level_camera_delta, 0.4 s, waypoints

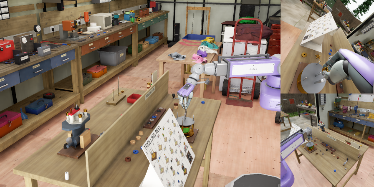R 269 717 1643, 1 100 0, -73 0 -69, 5, tips 15 38 121, 23 59 122, 6 58 123, -8 29 64, -17 31 56. Base. Camera 907, 0 36 93, 100 0 0

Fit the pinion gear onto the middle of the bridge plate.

R498518501500508501495t502515493i498491497m500494497r500500498l501500501 B500500500
